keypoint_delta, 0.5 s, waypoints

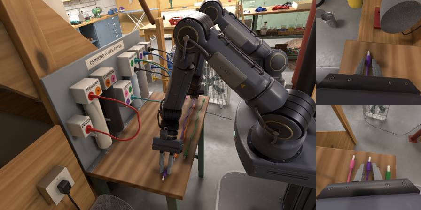R 152 595 1027, 8 82 57, 99 0 -13, 22. L -44 595 497, -20 82 -54, -94 0 34, 20. Base. Camera 613, -6 52 85, 99 12 0

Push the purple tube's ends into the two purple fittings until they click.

R500503500521499498478499504 L501503500518499493481499507 B500500500
